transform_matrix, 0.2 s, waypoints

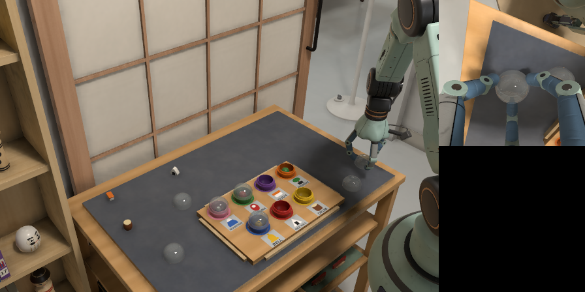R -271 -346 56, 0 -1 -100, 99 -17 0, 44, tips 0 -29 147, 26 15 146, -26 16 146. Base. Camera 727 209 861, -51 -63 -58, -78 63 0
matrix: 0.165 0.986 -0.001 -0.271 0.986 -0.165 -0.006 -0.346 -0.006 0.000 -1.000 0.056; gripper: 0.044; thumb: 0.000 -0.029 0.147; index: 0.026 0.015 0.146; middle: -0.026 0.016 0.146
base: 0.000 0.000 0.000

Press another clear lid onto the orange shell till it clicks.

matrix: 0.208 0.978 -0.003 -0.252 0.978 -0.208 -0.001 -0.357 -0.002 -0.003 -1.000 0.088; gripper: 0.029; thumb: 0.000 -0.018 0.143; index: 0.014 0.008 0.142; middle: -0.013 0.008 0.142
